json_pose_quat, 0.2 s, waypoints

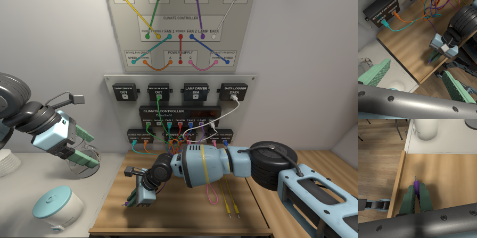R 384 183 66, -19 63 -75, 96 30 0, 11. L 429 269 301, 21 -30 -93, -81 -58 0, 110. Base. Head 0 34. Camera 180 0 578, 83 0 -55, 0 -100 0
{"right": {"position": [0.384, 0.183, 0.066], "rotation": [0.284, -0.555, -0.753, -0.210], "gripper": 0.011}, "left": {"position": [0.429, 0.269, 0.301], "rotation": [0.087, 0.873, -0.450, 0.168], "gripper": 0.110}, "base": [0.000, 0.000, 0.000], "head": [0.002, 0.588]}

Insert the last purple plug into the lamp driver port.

{"right": {"position": [0.361, 0.176, 0.103], "rotation": [0.299, -0.593, -0.721, -0.198], "gripper": 0.000}, "head": [0.002, 0.586]}
